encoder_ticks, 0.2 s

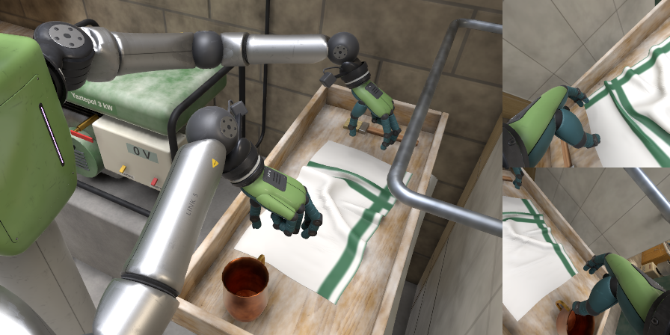R joints 78 12 -72 103 44 -99 73, 524 62 1076, 0 0 -100, 99 11 0, 68, tips 15 6 125, 24 89 126, 6 90 125, -10 40 66, -21 39 59. L joints 60 55 -47 67 80 -62 -20, 665 452 1001, 3 -1 -100, -93 36 -3, 68, tips 15 -6 125, 24 -89 126, 6 -89 125, -10 -40 66, -21 -39 59. Camera 591 -405 1627, -19 72 -67, 97 26 1
2936,2183,1228,3219,2552,920,2876,68,15,6,125,24,89,126,6,90,125,-10,40,66,-21,39,59,2732,2678,1518,2806,2959,1337,1820,68,15,-6,125,24,-89,126,6,-89,125,-10,-40,66,-21,-39,59

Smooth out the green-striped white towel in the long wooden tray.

2958,2131,1168,3157,2537,910,2975,70,15,4,124,24,89,126,6,89,125,-10,40,66,-21,39,60,2715,2674,1518,2800,2960,1355,1812,70,15,-4,124,24,-89,126,6,-89,125,-10,-41,67,-21,-39,59
